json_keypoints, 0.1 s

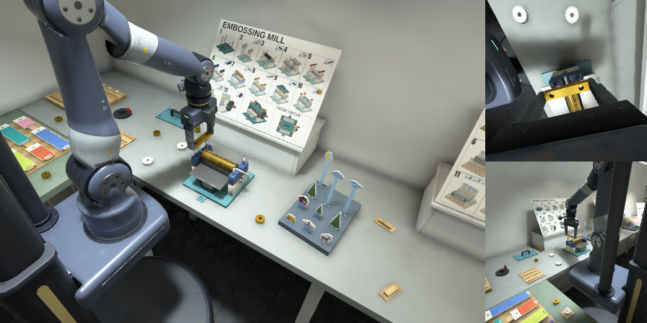R 366 -52 135, 0 0 -100, 100 1 0, 84. Base. Camera -202 -535 702, 65 38 -66, 54 -84 5
{"arm": {"points": [366.1, -51.8, 255.2, 314.3, -52.7, 135.1, 418.0, -52.0, 135.2]}, "base": [0.0, 0.0, 0.000]}

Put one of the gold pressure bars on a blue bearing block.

{"arm": {"points": [365.1, -52.0, 245.9, 319.1, -53.0, 125.7, 412.1, -52.4, 126.1]}, "base": [0.0, 0.2, 0.000]}
